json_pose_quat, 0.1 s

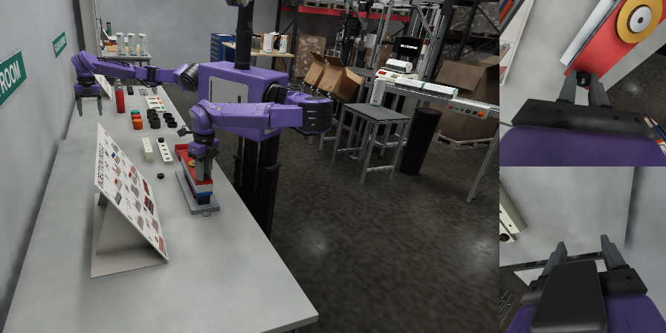R 398 -541 179, 0 0 -100, 86 -51 0, 66. L 384 131 126, -1 0 -100, -100 3 1, 25. Base. Camera 1070 808 635, -73 -52 -44, -61 79 8
{"right": {"position": [0.398, -0.541, 0.179], "rotation": [0.001, 0.868, 0.497, 0.001], "gripper": 0.066}, "left": {"position": [0.384, 0.131, 0.126], "rotation": [0.002, 0.697, -0.717, -0.003], "gripper": 0.025}, "base": [0.000, 0.000, 0.000]}

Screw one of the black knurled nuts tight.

{"right": {"position": [0.399, -0.541, 0.179]}, "left": {"position": [0.386, 0.131, 0.126], "rotation": [0.002, 0.754, -0.657, -0.003], "gripper": 0.040}}
